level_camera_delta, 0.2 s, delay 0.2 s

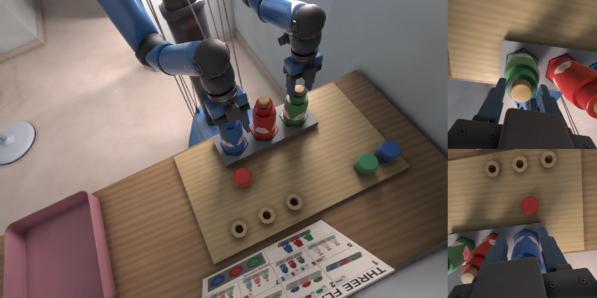R -54 561 323, 11 97 -23, -90 0 -44, 51. L 146 625 500, 3 100 -8, -94 0 -35, 51. Base. Camera 829, -14 89 43, 99 15 0

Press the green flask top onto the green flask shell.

R500500500 L513484486499493499529 B500500500
